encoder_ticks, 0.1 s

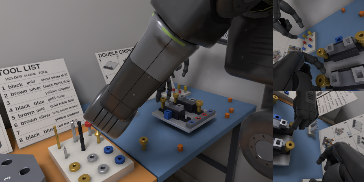R joints 50 27 -41 74 75 -78 -49, 536 -136 152, 0 0 -100, 25 97 0, 21, tips 15 22 124, 15 73 125, 6 44 74, -10 40 66, -22 39 60. L joints 34 21 -48 98 45 -68 -9, 445 16 97, 2 0 -100, -53 85 -1, 9, tips 0 -30 125, 30 -63 125, 7 -45 69, -10 -42 62, -21 -40 56. Torso joints 396. Base. Camera -187 456 425, 84 -42 -36, -46 -88 -4
2617,2352,1586,2886,2901,1162,1489,21,15,22,124,15,73,125,6,44,74,-10,40,66,-22,39,60,2437,2292,1506,3166,2558,1273,1942,9,0,-30,125,30,-63,125,7,-45,69,-10,-42,62,-21,-40,56,396,0,0,2048

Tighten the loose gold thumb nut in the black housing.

2616,2352,1586,2887,2901,1162,1489,21,15,22,124,15,72,125,6,44,74,-10,40,66,-21,39,60,2437,2292,1506,3167,2558,1273,1942,19,16,-23,124,14,-69,125,7,-45,69,-10,-42,61,-21,-40,56,396,0,0,2048
